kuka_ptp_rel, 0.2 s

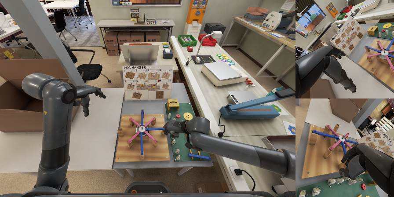R joints 16 70 -61 129 34 -35 18, 403 -134 127, 0 0 -100, 59 81 0, 19, tips 17 29 124, 25 65 125, 6 64 125, -13 40 67. L joints 6 20 3 140 31 -106 2, 459 253 342, -1 1 -100, -94 34 1, 96, tips 17 13 122, 29 -106 123, 6 -107 125, -18 -107 121. Torso joints 750. Base. Head 0 49. Camera 128 0 759, 66 0 -75, 0 -100 0

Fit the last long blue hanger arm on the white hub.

R: PTP_REL {A1 11.59, A2 6.42, A3 -9.37, A4 -0.27, A5 23.93, A6 5.98, A7 -27.09}
R: GRIP(19.8)
